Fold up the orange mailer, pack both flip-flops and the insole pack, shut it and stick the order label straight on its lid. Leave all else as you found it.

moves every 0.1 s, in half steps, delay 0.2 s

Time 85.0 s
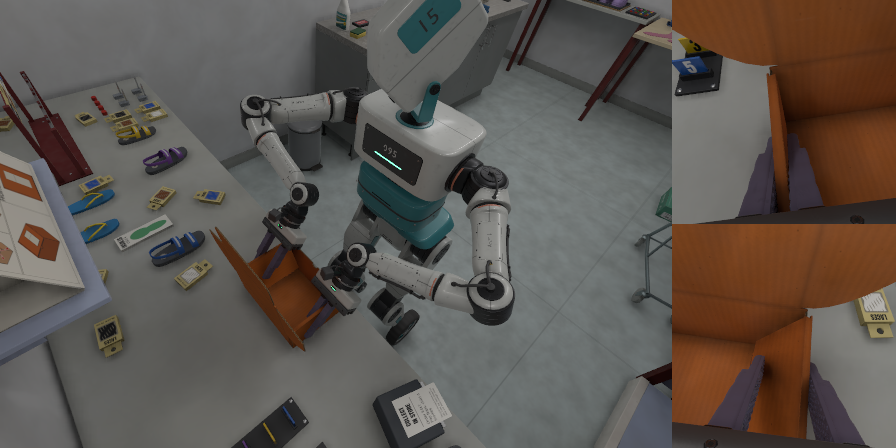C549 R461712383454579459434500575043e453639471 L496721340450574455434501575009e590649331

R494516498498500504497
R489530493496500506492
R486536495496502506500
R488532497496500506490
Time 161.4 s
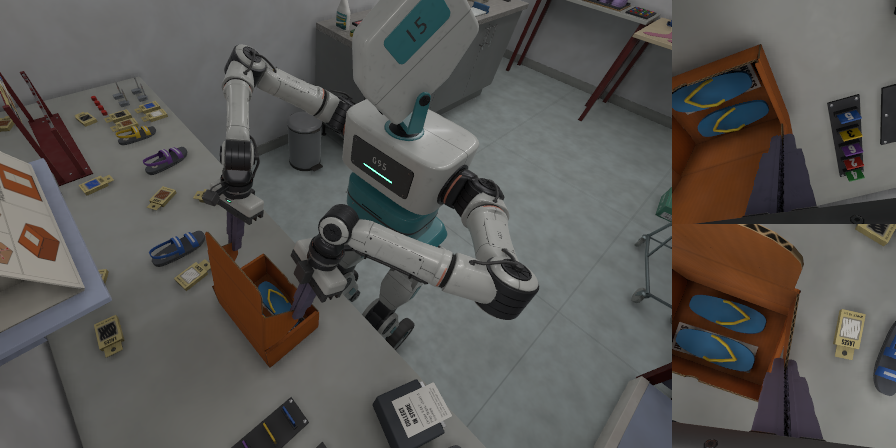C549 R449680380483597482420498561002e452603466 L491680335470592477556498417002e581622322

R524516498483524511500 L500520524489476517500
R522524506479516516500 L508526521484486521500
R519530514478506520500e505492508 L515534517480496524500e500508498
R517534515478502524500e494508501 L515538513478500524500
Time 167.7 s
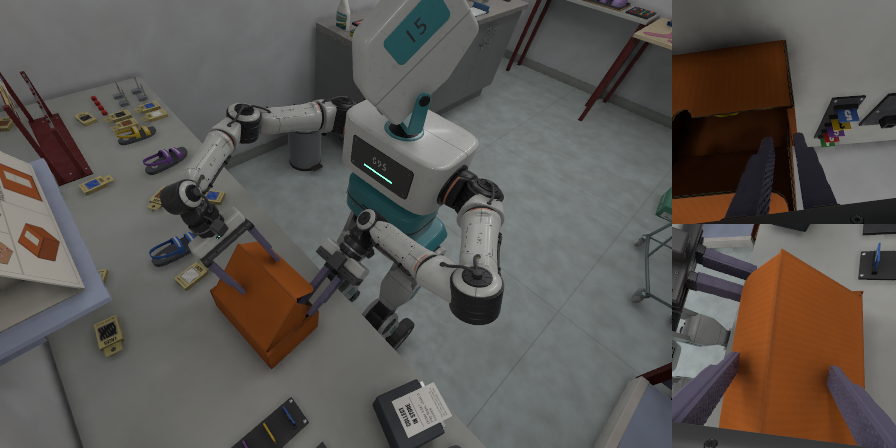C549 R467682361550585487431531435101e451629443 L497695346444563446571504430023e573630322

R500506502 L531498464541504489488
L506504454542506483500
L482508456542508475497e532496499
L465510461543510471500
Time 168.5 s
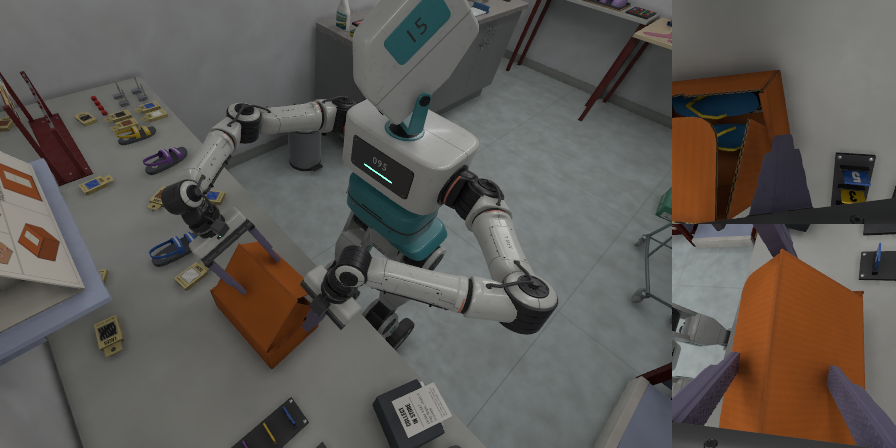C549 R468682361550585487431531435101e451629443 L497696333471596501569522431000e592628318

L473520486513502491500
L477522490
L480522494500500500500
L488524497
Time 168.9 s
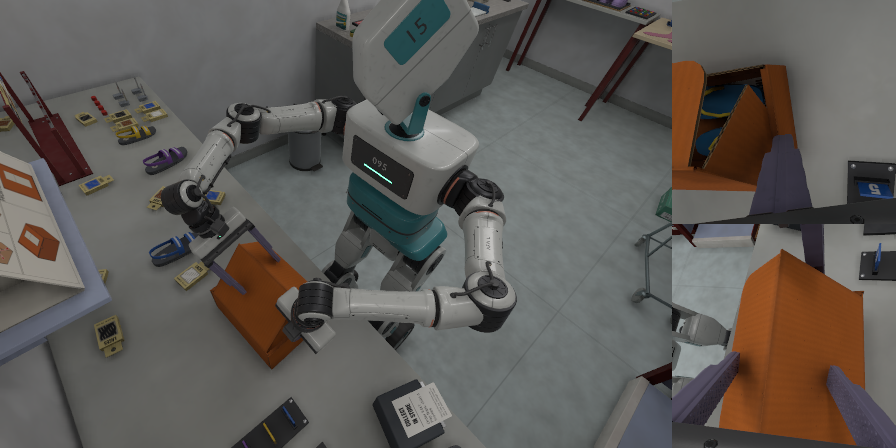C549 R468682361550585487431531435101e451629443 L490700330483597517569524432000e577632320

R502508500498500504494 L494522498
R508514497491498517500e490480523 L498514498
R515520489483496531489
R519520486481496535500
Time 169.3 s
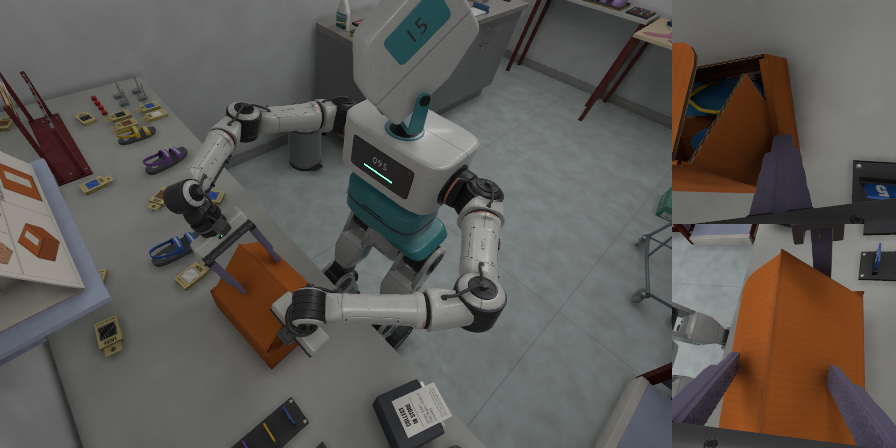C549 R468683361548587486430527434100e450629444 L488704330482597517569525432000e574635321

R519522486479496534487
R511526485477498534500
R509528491475498530490
R504530496476498524488
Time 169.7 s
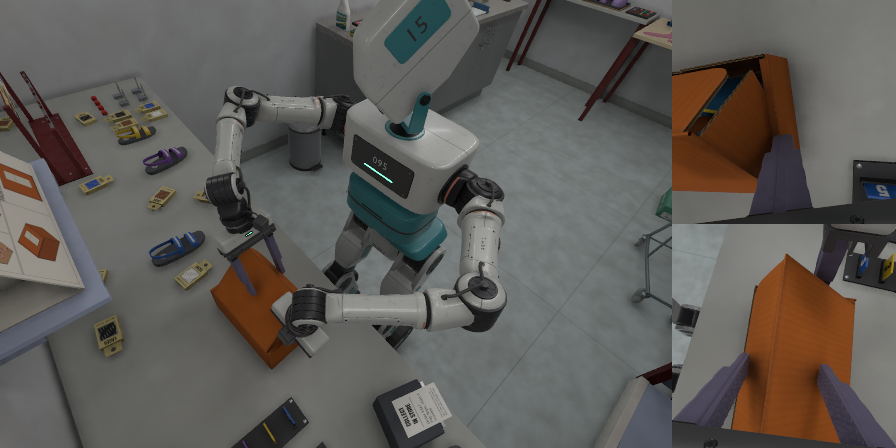C549 R472687359524594474429498429079e449622450 L488704329482597518569525432000e574635321

R508536505481500514500
R513538511492500503500
R515536515508500495510e500506496
R517528517525502486500
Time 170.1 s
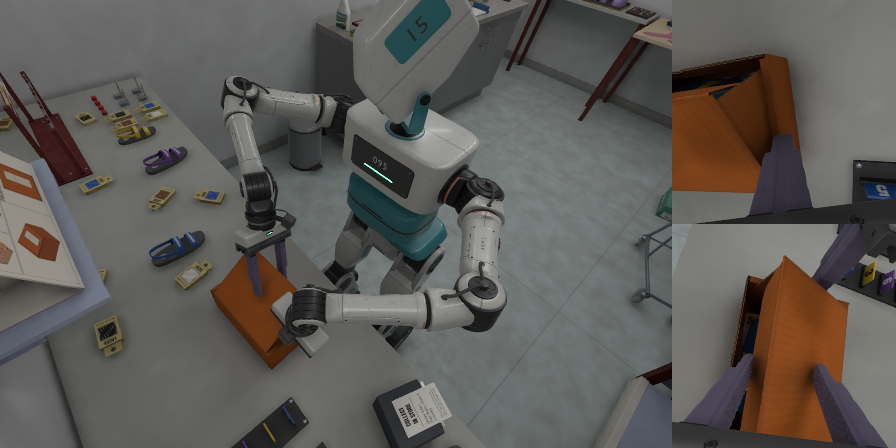C549 R474693359508591458432474431068e447619457 L488704329482597517569525432000e574635321

R517520517538502481520
R516522519542502483500
R511524513539502489505
R509528511533500493500
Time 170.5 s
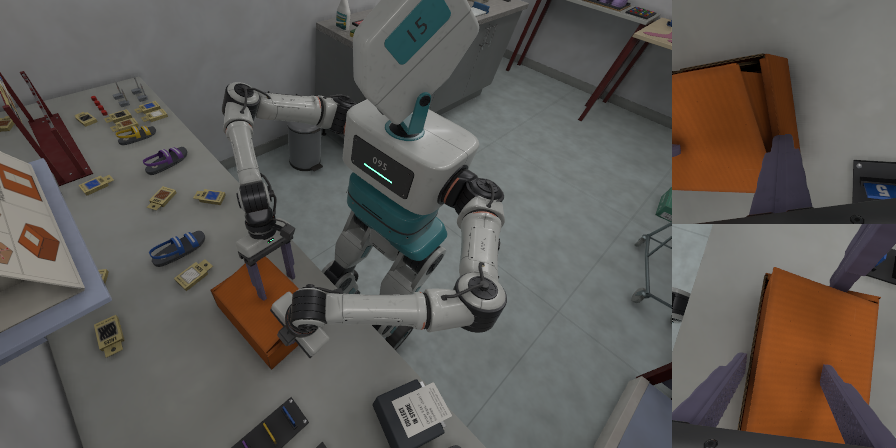C549 R477697362516596476430494428089e449620452 L488704329482597518569525432000e574635321

R505526508520500496500
R501516506510500499500
R501510506
hold
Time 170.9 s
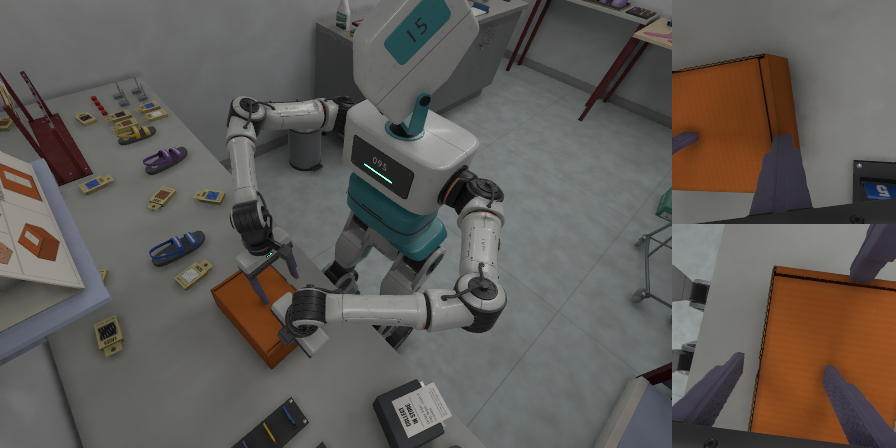C549 R478702363519598494430509429091e453624441 L488704329482597518569525432000e574635321

R502506504
R502498504 L502504496
R502474504 L511482489496502500500
R494454505502500498491 L528462482492508501510
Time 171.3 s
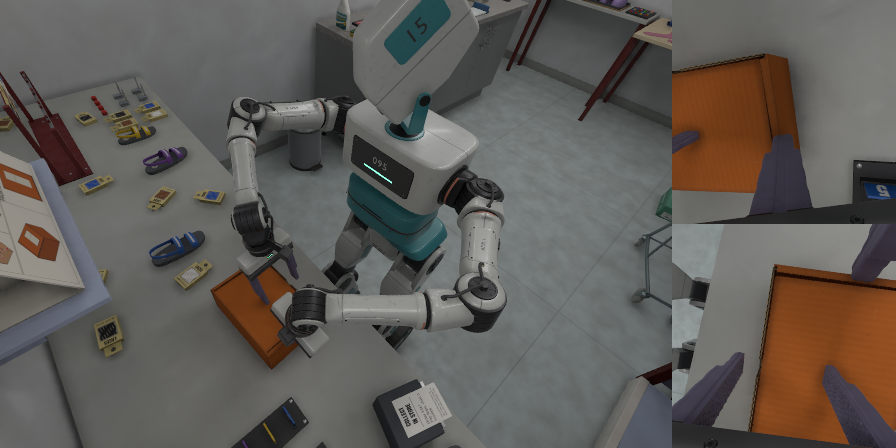C549 R478702363519598494431509429091e454624440 L488704329482597518569525432000e574635321

R477448512498500500500 L554460478481522506507
R460456521494502501475 L576474476469538509509
R439466531490500505500 L588484475463546511500
R424472540487500507460e470484572 L592488476461550513511
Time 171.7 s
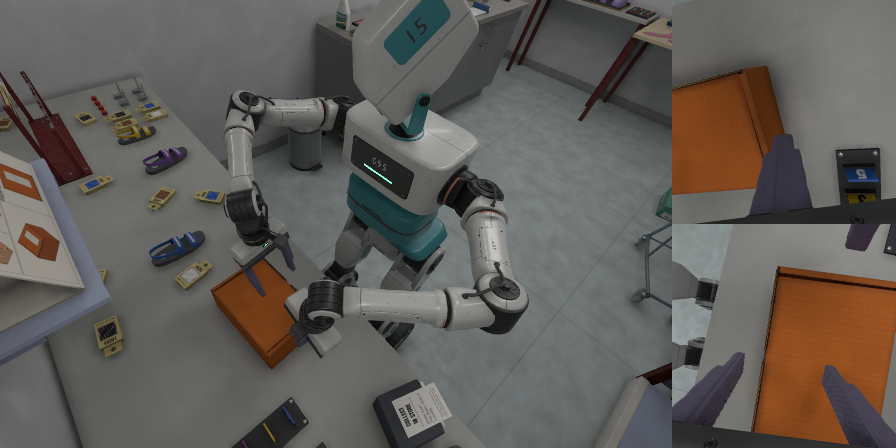C549 R475693365519598494431509429090e453620443 L496697325481598509559519422000e582631319

R418476541488500505460e473486576 L594490476461550513500
R418476541488500505460e476496574 L596490476461552513504
R420476541487500507500e478504572 L596490476461552513500
R418476541487500507460e484502571 L594490476461550513505
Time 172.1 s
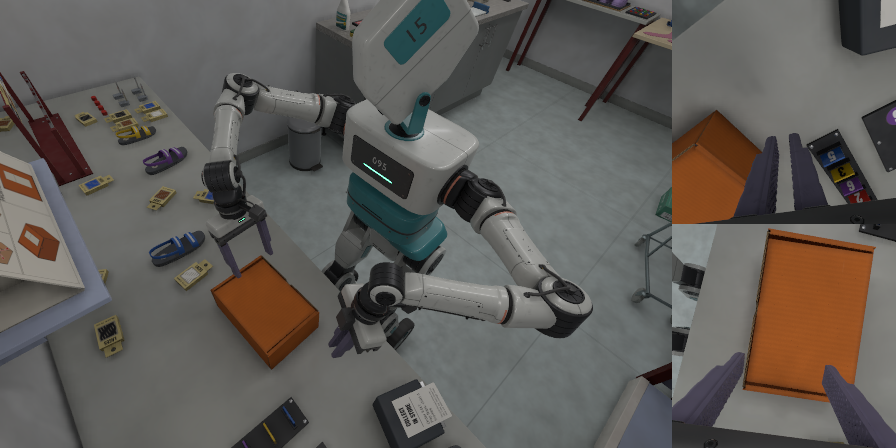C549 R459686374515598484430499428085e447617458 L517694319470595489524496403018e608631318

R418476541487500507461 L594490476459550511500
R429480536489500507500 L594490476459550511504
R460488519 L592490476461550511500
R490496505 L590490476463548511505
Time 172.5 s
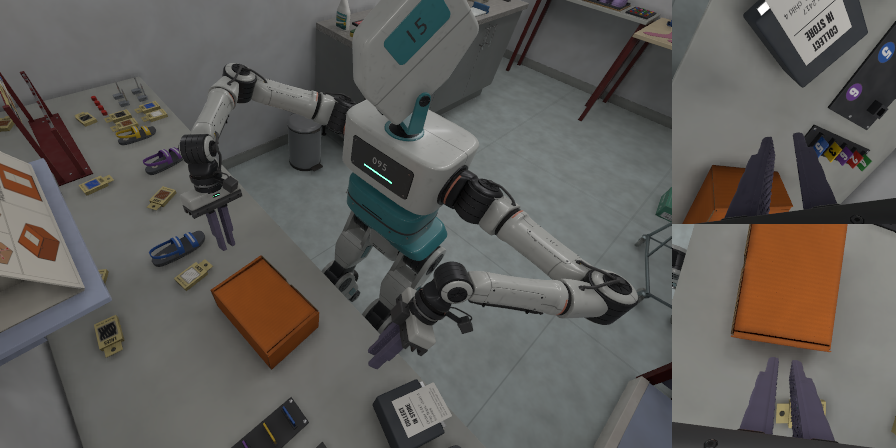C549 R441681383510596474431488429014e444618474 L538692314453585475488466407027e641639328

R502502498500500500500 L586492477465546511500e586554628
L580492479467544509504e560552616
L576492478467542509500e538548600
R500500500 L576492476467540509500e521550582
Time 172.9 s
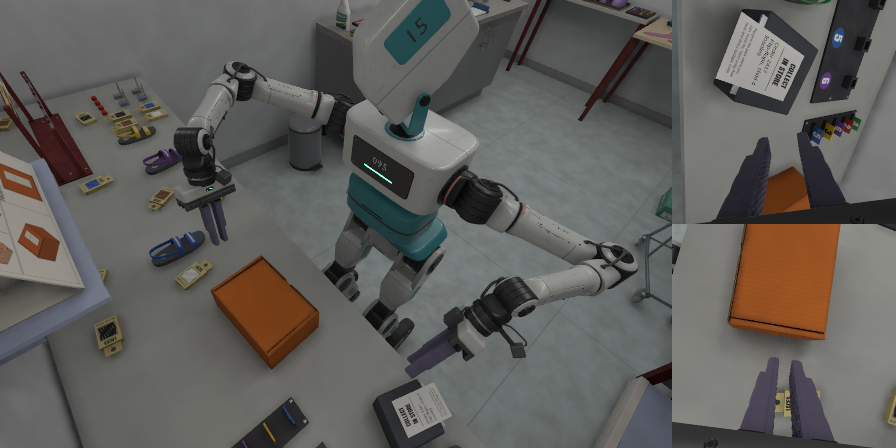C549 R438680385509596472431486429014e443619478 L557689309435572473463440429036e666651355

R500500500 L576494478465542509504e507560565
L576500480465544511500e496560546
L572516482469540509500e490552527
L545550488480526504500
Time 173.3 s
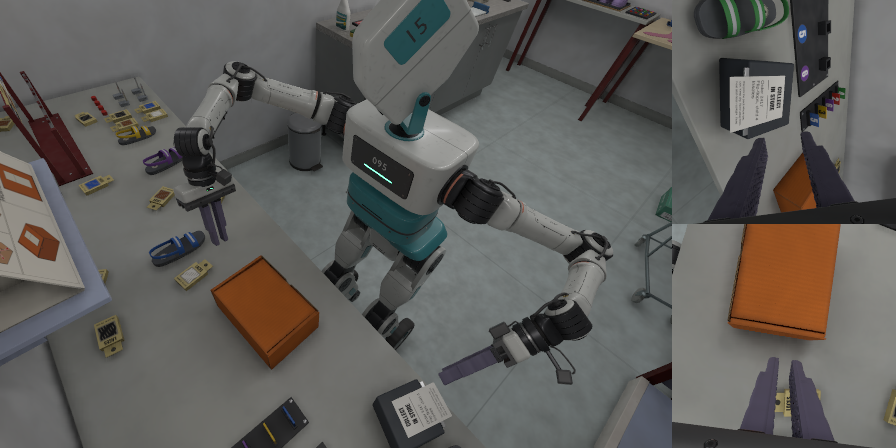C549 R438680385509596472431486429014e443619478 L574687304422559479451422461039e672663374

L516572495490512501500
L504550498
hold
hold
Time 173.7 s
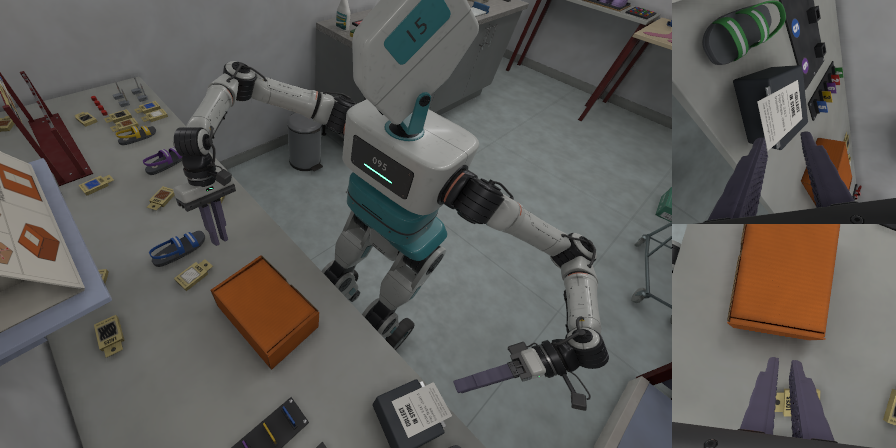C549 R438680385509596472431486429014e443619478 L583698302416553485450416479039e670672379

hold
L488512495
L479524490500500500497
L475530488500500500497
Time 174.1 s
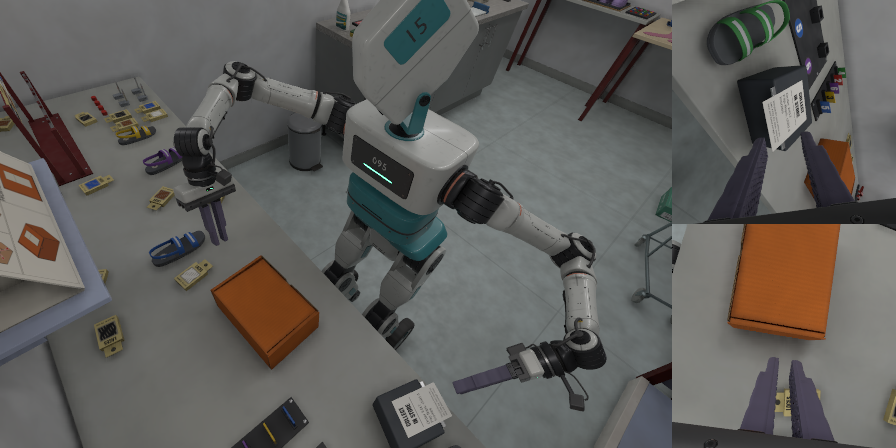C549 R438680385509596472431486429014e443619478 L582699301417553485450416480039e670672379

L477528486
L477528486e492508481
L477524490
L485504493500500500495
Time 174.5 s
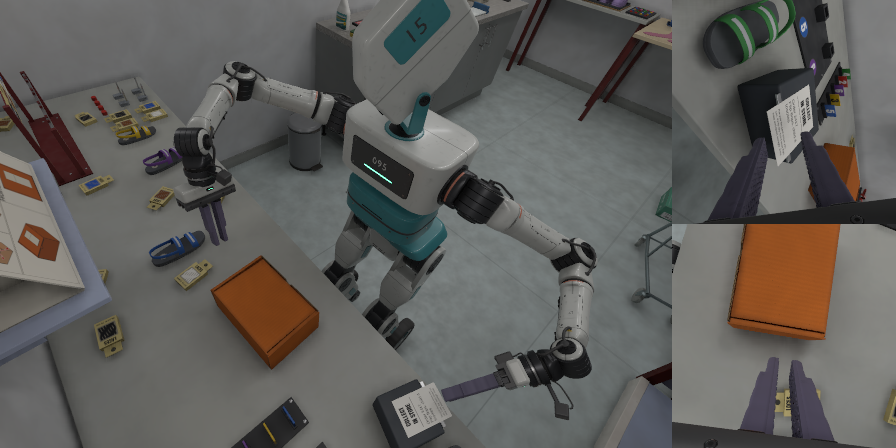C549 R438680385509596472431486429014e443619478 L577705299417553485450416480036e669672375

L494486498
L498486500
hold
hold
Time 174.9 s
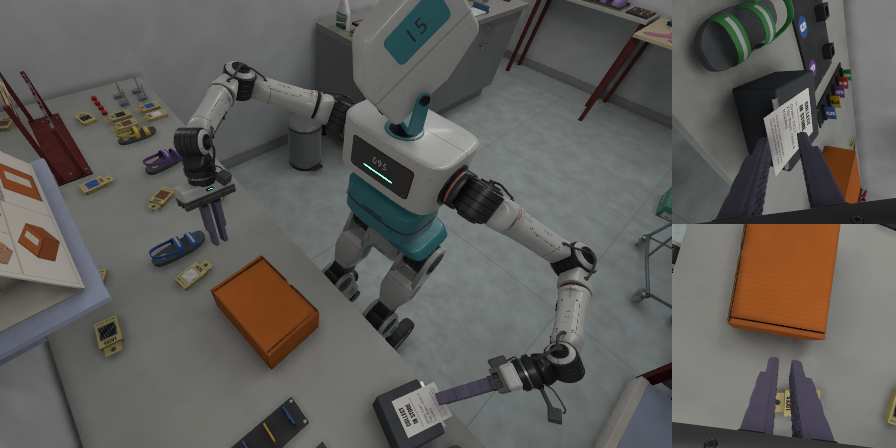C549 R438680385509596472431486429014e443619478 L574706297417553485450416480031e668673372

L500500500500500500495
hold
L500500500500500500495
hold
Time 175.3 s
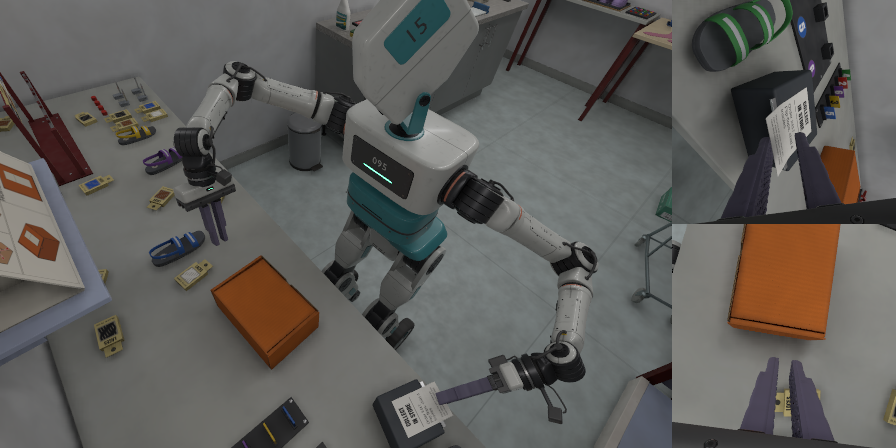C549 R438680385509596472431486429014e443619478 L574705297417553485450416480026e668673372

L500500500500500500495
hold
L500500500500500500495
hold
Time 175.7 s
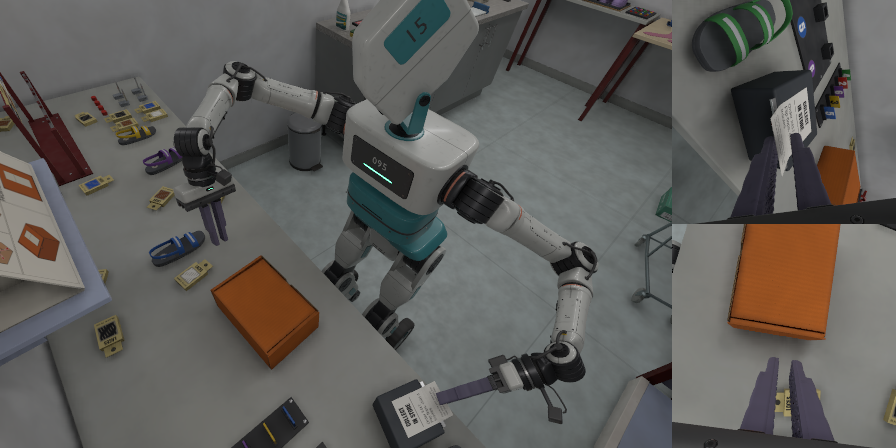C549 R438680385509596472431486429014e443619478 L574705297417553485450416480016e668673372

L500500500500500500497
hold
L500500500500500500497
hold
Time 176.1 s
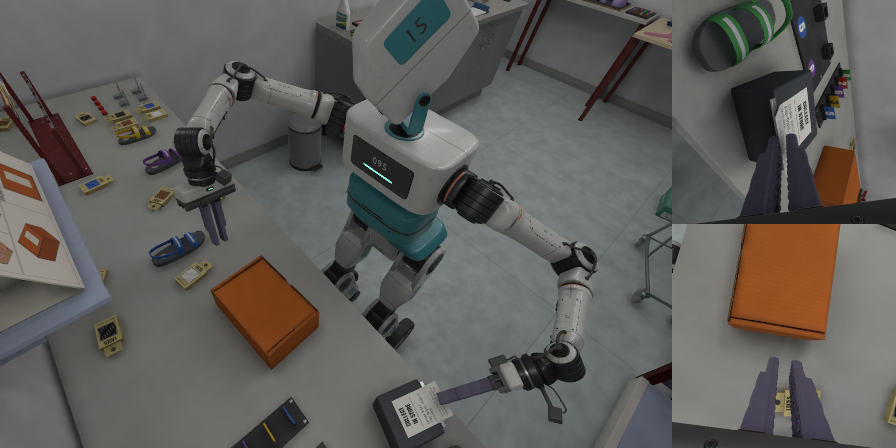C549 R438680385509596472431486429014e443619478 L574705297417553485450416480007e668673372

hold
hold
L498482498
L494462498
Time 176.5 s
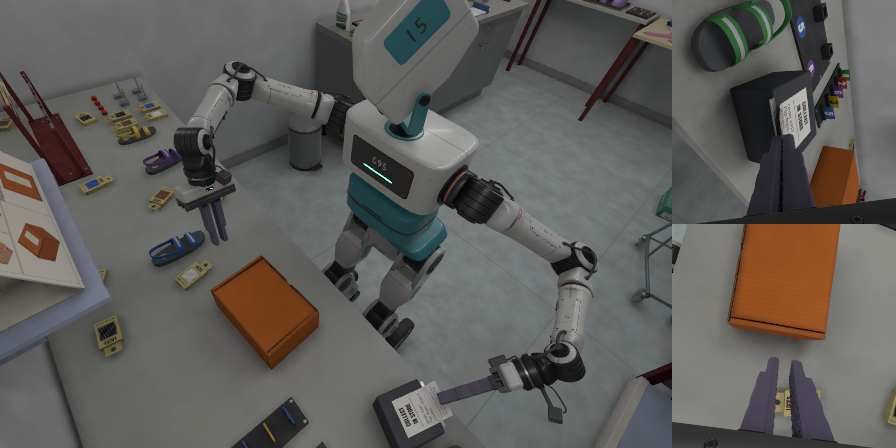C549 R438680385509596472431486429014e443619478 L574705297417553485450416480001e668673372

L488454495
L484456495e498490482
L486456495
L488454495
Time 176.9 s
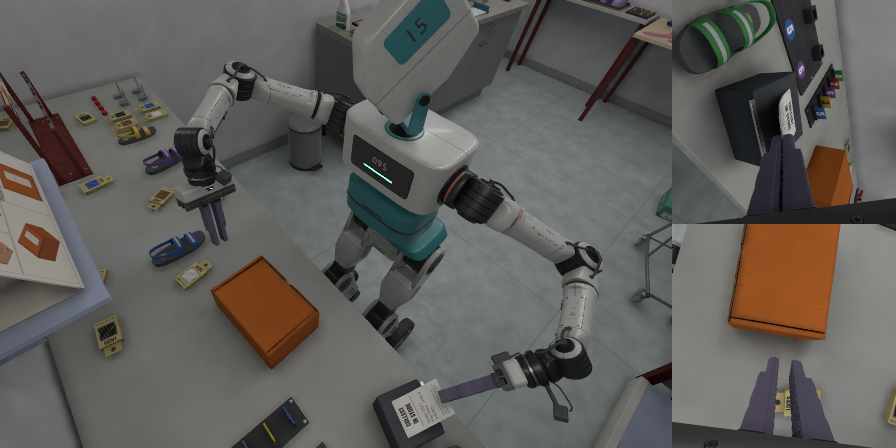C549 R438680385509596472431486429014e443619478 L572698297417554485449416479000e668670370

L492456497
L496454498
L498454498
L498458500e497494488
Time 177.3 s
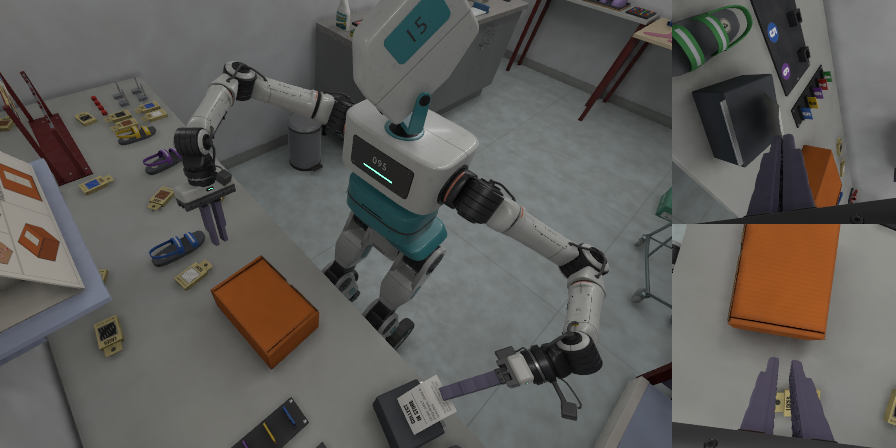C549 R438680385509596472431486429014e443619478 L570688296417554485449416480000e668667366

L498474500e499500494
Le498502498
hold
L500500500
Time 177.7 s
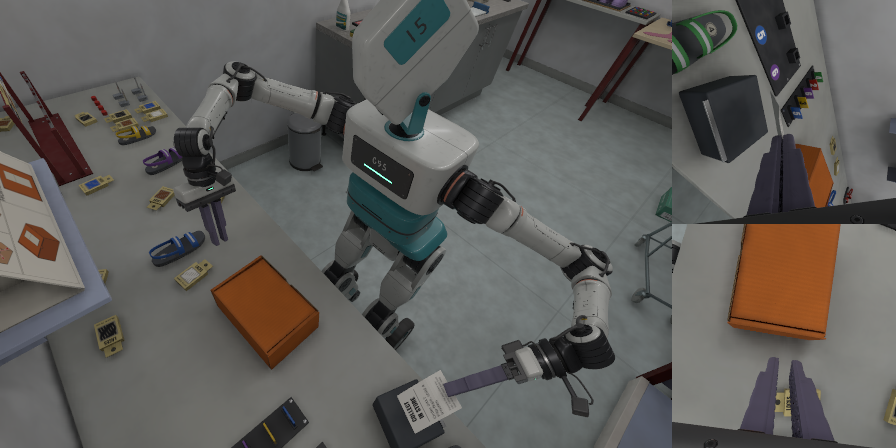C549 R438680385509596472431486429014e443619478 L570680296417554485449416480000e667666364

L494500503500498500500
L460496519500494500500
L427494534500490500500
L410492539500488498500e496476474
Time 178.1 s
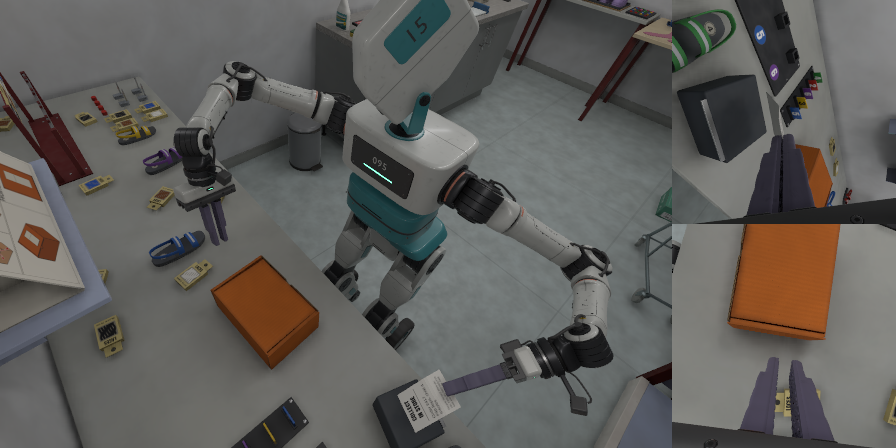C549 R438680385509596472431486429014e443618478 L568680296417554484450416479000e667666364

L409492536500486498500e491470461
L405490526500486500500e479458442
L402490516502488500500e464448423
L401492510502488500500e451442414
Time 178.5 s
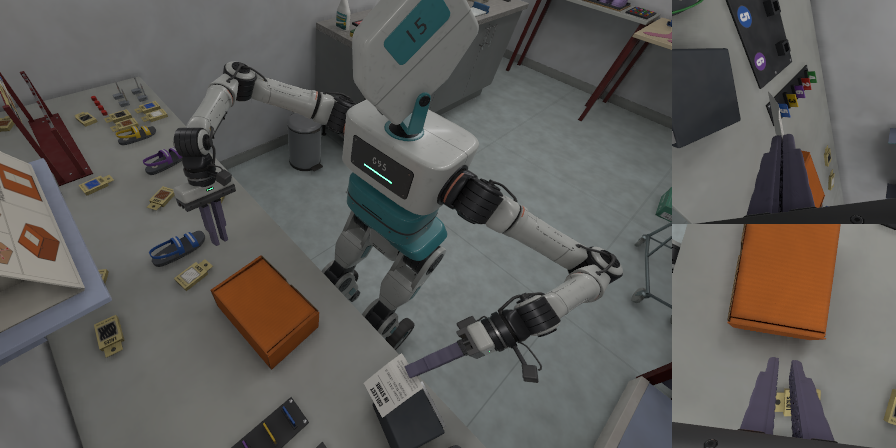C549 R438680385509596472431486429014e443619478 L548679304420555476451417474000e666660358

L401492508500488500500
L403492512500488500500
L404490520502488500500
L409492530502488500500
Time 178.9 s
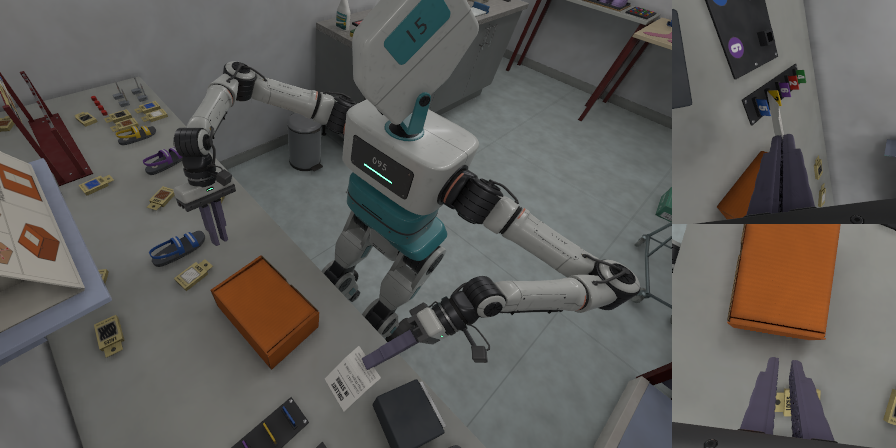C549 R438680385509596472431486429014e443619478 L526677307422555470453417470000e655647340

L412492539500488500500
L418492549500488500500e386442452
L423492558502488500500e376446465
L432492567502488500500e377454478
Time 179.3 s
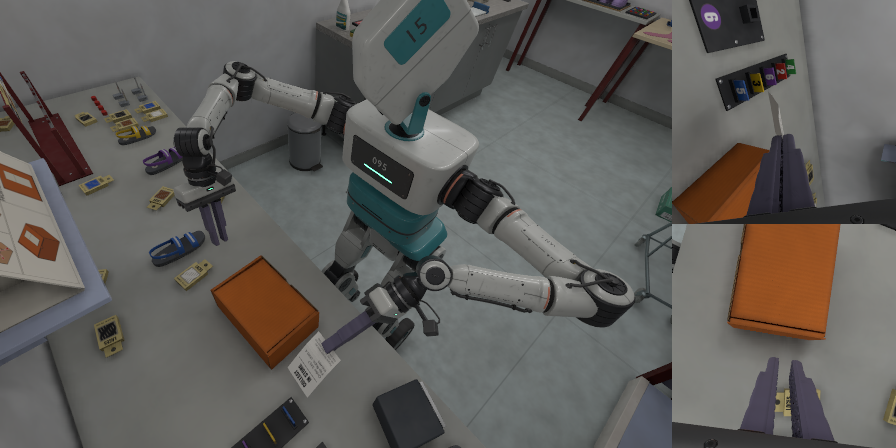C549 R438680385509596472431486429014e443619478 L506675315426556464455418465000e633633324

L439496575500490500500e374460489
L441500579500492500500e372468499
L439504577500492502500e369476511
L437510575500494500500e372486521
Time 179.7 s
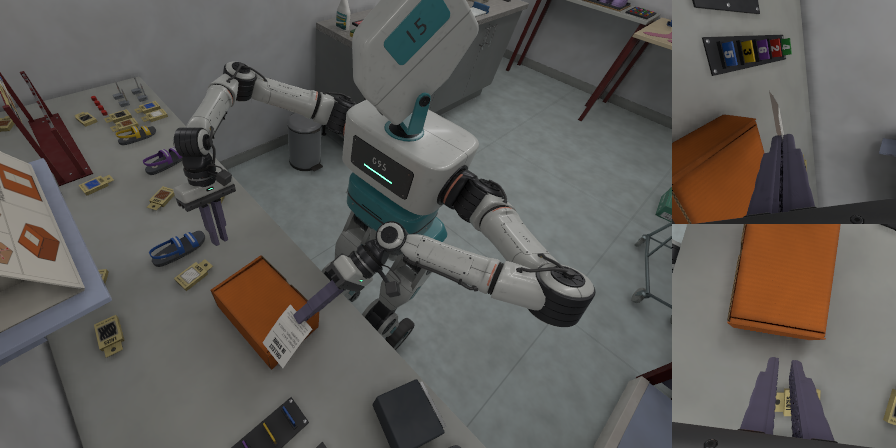C549 R438680385509596472431486429014e443619478 L491674331429556458458418462000e605623319

L435514577e381490530
L437518577502500500500e388496539
L441520575
L452524564500500500500
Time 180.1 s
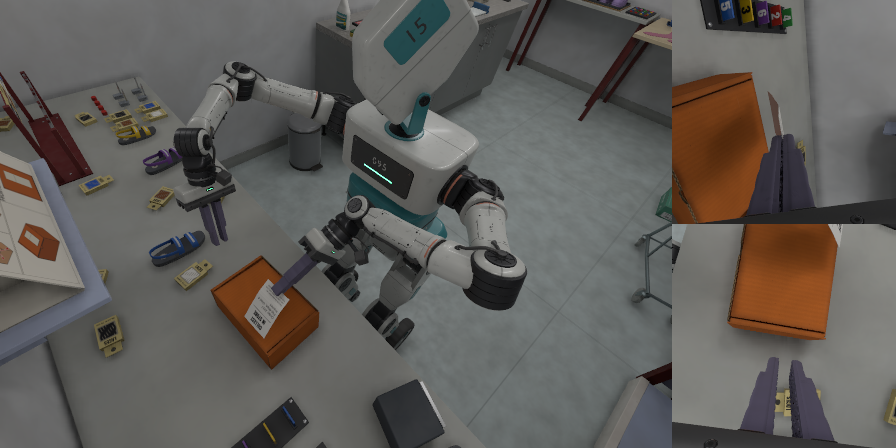C549 R438680385509596473431486429014e443619478 L477676348431556455459418460000e576619324

L466528547
L482530525
L495532508
L503532506
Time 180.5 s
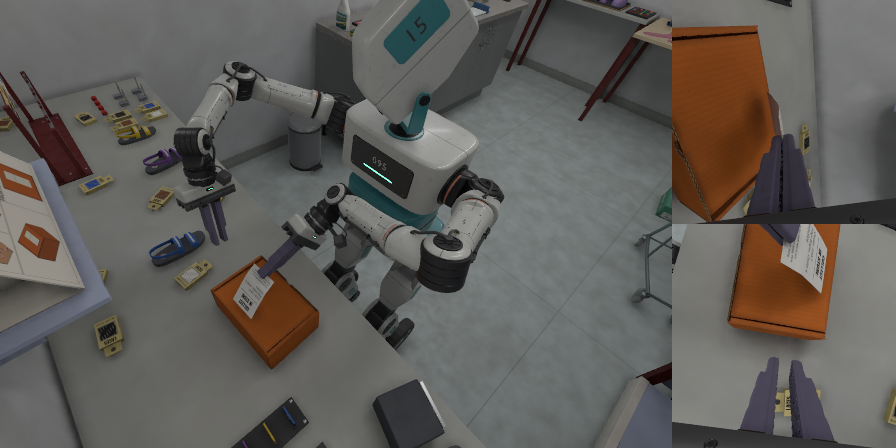C549 R438680385509596472431486429014e443618478 L468682361431557455459418459000e558621332

R504502494 L509532509
R525512466504500498500 L513530511
R550524436508502497500 L513530513
R561530421510502495500 L513532511
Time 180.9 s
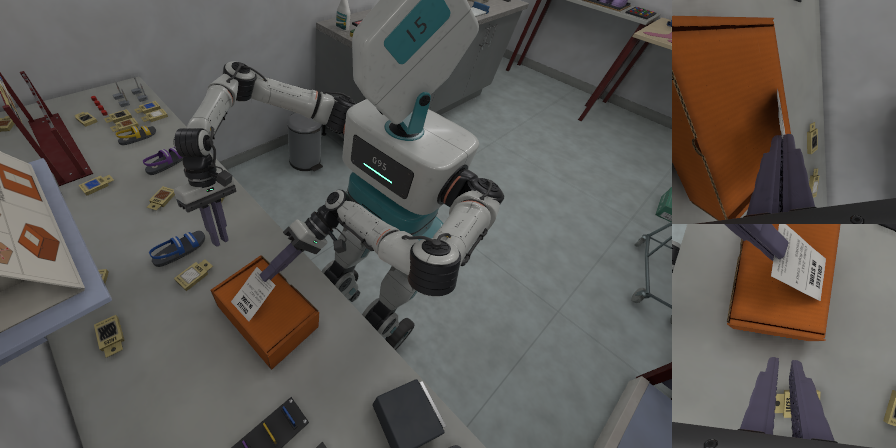C549 R439681383509596473431486429014e443619477 L469689362431557455459418459000e555625333

R561530423510500495500 L511532511
R556530426508500497500 L507532507
R552530430508502497500 L506532504e492514503
R543532441 L502520502e494506503
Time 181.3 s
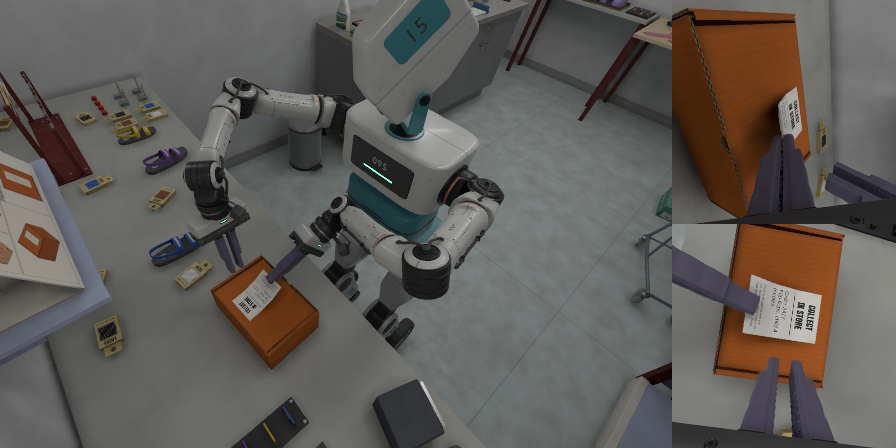C549 R452687366513597481430495429014e447620457 L472696365431557455459418460000e552629334

R534536457504500498500
R518538475
R509542489
R502542498
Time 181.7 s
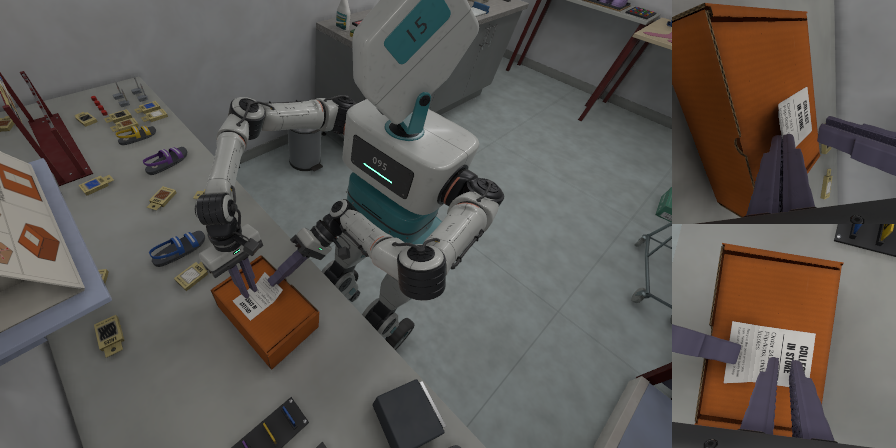C549 R461695355515598486430500429014e453624440 L472699365431556455459418459000e551631334

R500540500e498512498
R498524500
R500510500500500500500
hold
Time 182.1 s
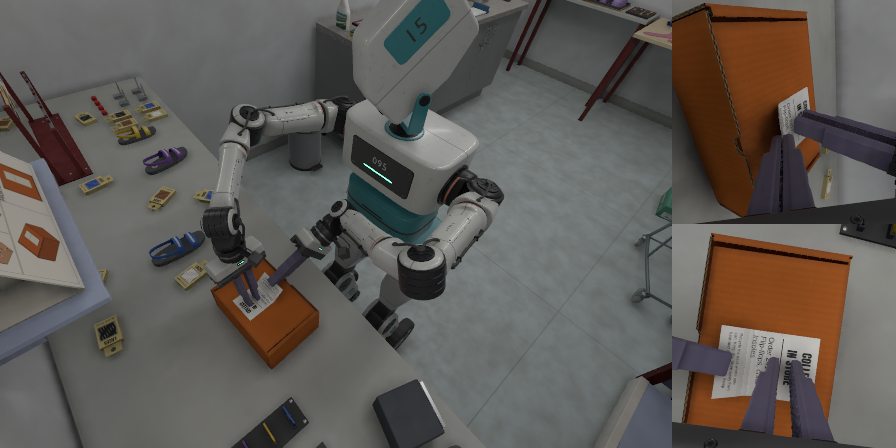C549 R461702354514598485430500429013e454627439 L472699365431557455459418459000e551632334

hold
L500500500500500500513
hold
hold
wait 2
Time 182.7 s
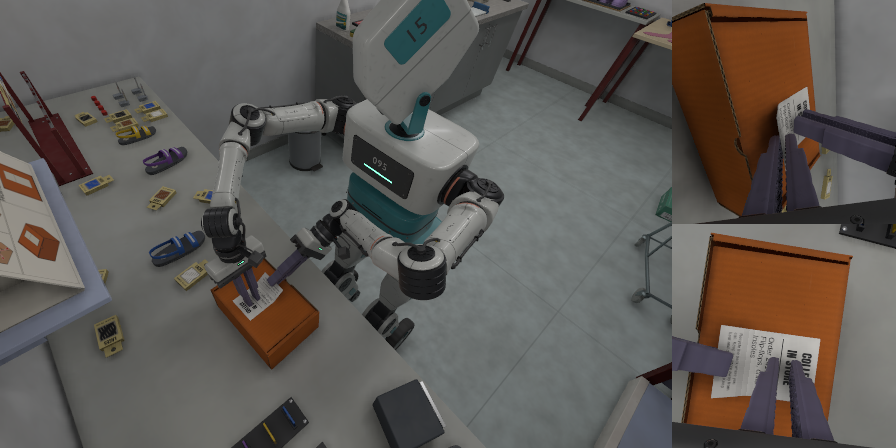C549 R461702354514598485429499429013e454627439 L472699365431556455459418459014e551632334

hold
L506500504
L517500515
L524500524
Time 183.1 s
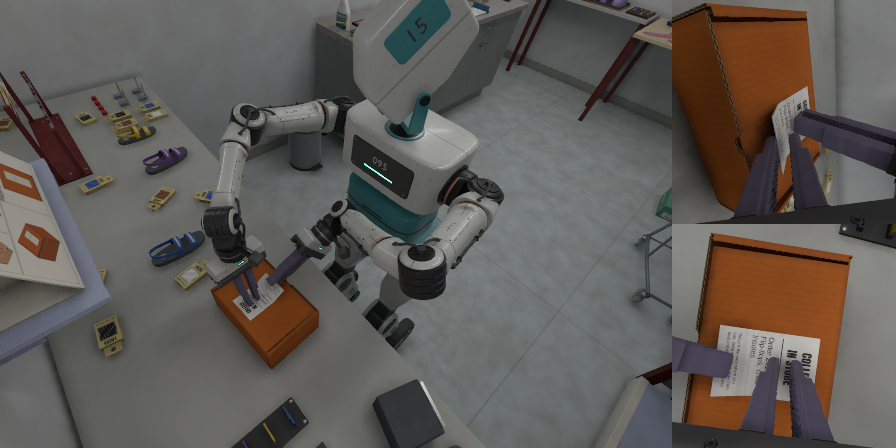C549 R461702354514598485429499429013e454627439 L472699365431557455459418459013e551632334

L526500526
L524500526
L524498526
R500502500 L534490505506500495500
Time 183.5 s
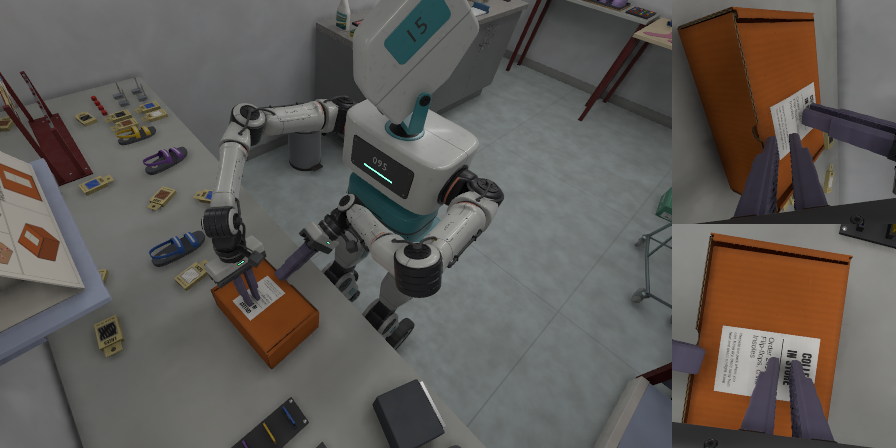C549 R461702354514598485429499429013e454627439 L478699371431556455459418460013e549632336

R502488502 L547474468517500483500
R511478511 L557462443524500478504
R526476524 L558460437524500478500e631456441
R533490535 L554462434522502482515
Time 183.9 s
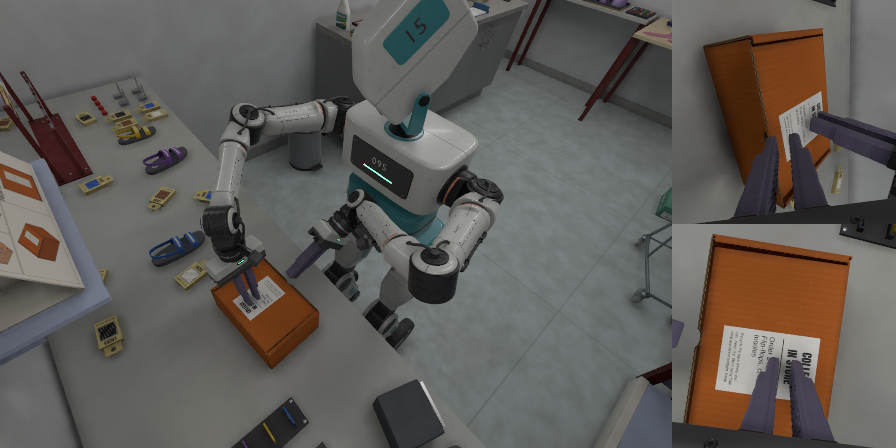C549 R461701354515598485429500429014e454627439 L486695368436566460453425453013e555629332

R531506535 L548464430517504487500
R524518524 L547468424515504491517
R513528511 L545470420514502495500
R504526504 L543472419512502495512
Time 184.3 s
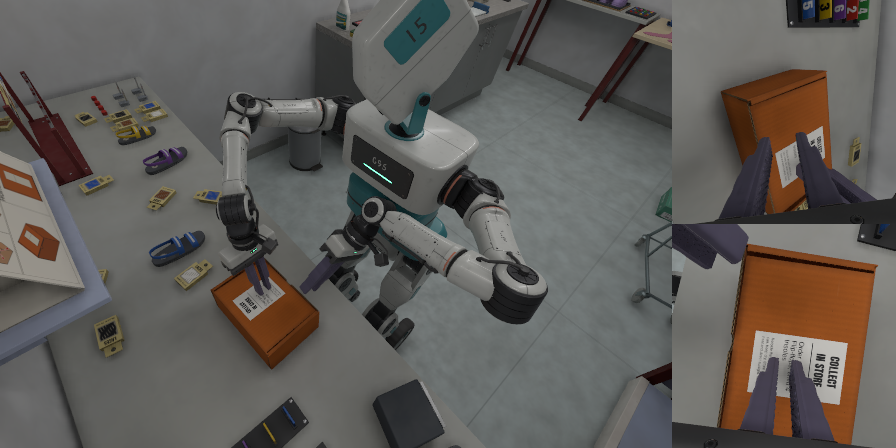C549 R468700361514598485429499429014e451623445 L498686353444578473444440444038e586623320

R500514502 L543472419512504495500
R500494500 L543472419512504495513e587510513
R498468502 L543472419512504495500e573512514
R491446509500500500509 L545470421513504493512e553514513
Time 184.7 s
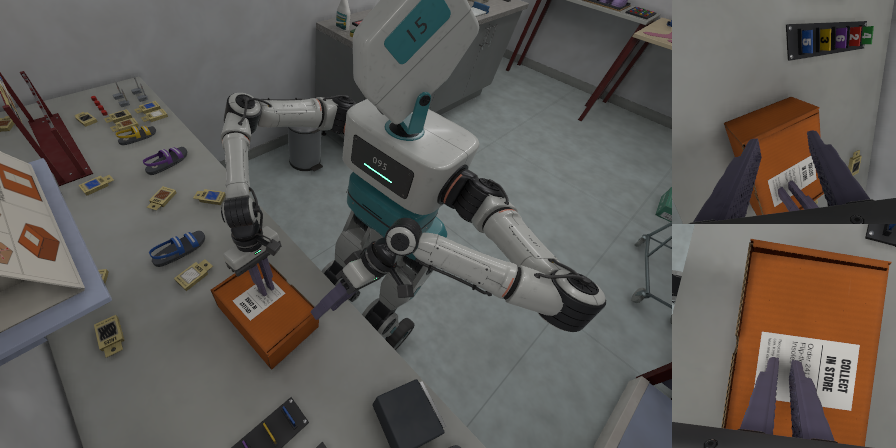C549 R469703362514598485429499429014e450624446 L508680335446582483440448439064e612627319

R478444526498500502500 L547472422513504493500e539510511
R460452543496500504525 L533478441508502497500
R447458558496500504500 L514490473504502498500
R440462569496500506522e479480581
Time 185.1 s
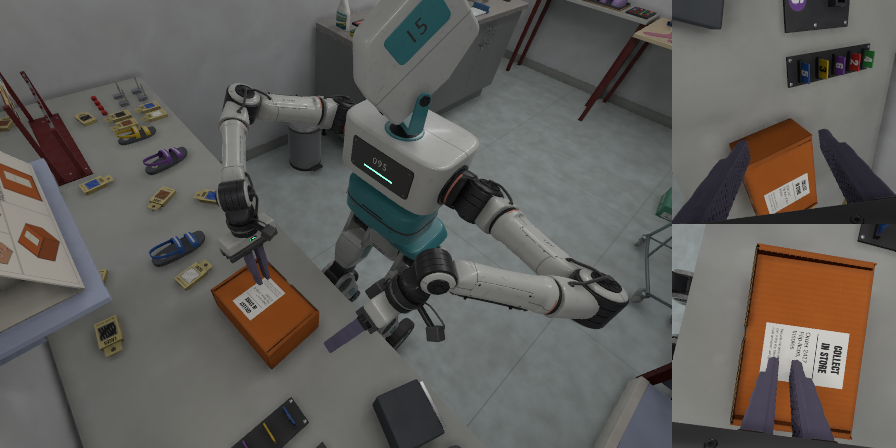C549 R466692366513598484429498429021e450620450 L517673318449586493437457436080e625629322

R438462571496500506500e483484585
R440462569496500506515e487490581
R440462569496500506500e491496580
R438462569496500506515e495500578 L500500500
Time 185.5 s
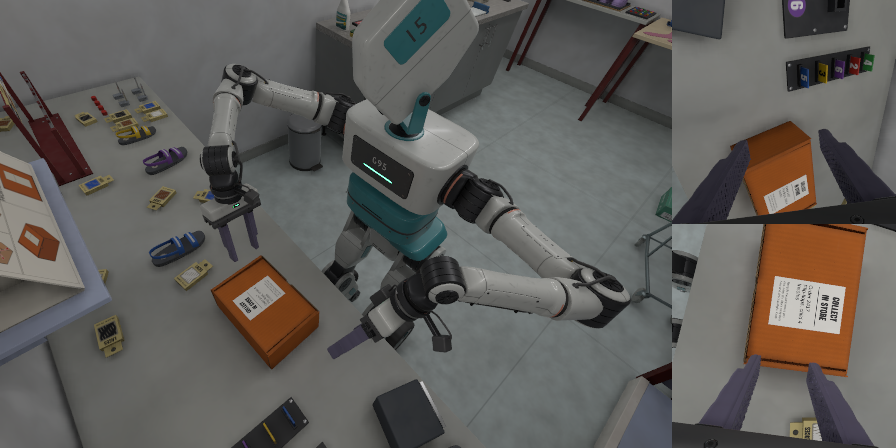C549 R453684381509597480430492430063e445616468 L518673316449586494436458436080e626630322

R438462569496500506500e498504572
R438464571496500506515e502504570
R438462569496500506500
R453472552498500504500
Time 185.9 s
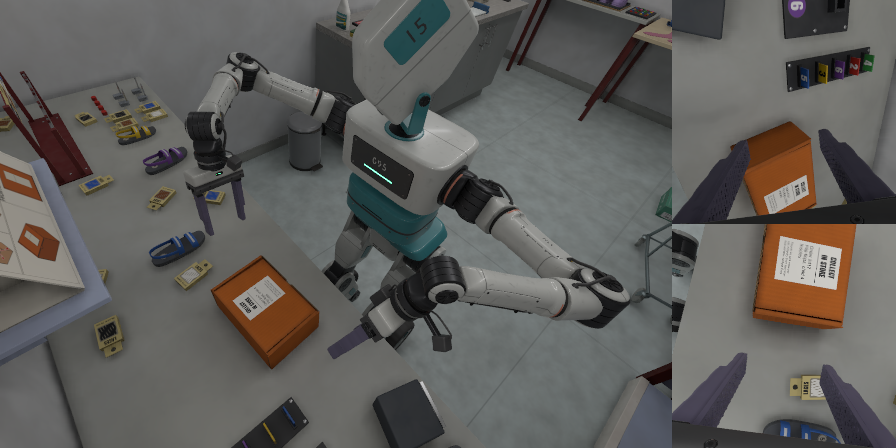C549 R439675397505597475430486430094e444616486 L518673316449586494436458436080e626630322

R480488524
R496498504
hold
hold
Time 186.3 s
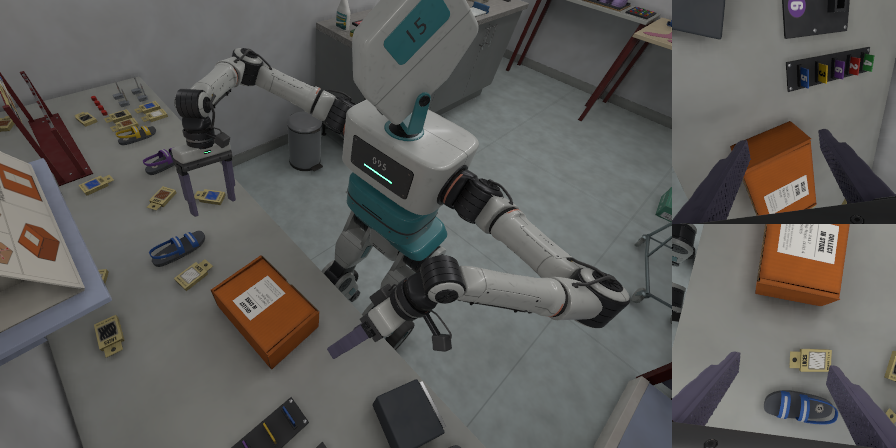C549 R431670406503596473431483430100e445617497 L518673316449586494436458436080e626630322

hold
hold
hold
hold
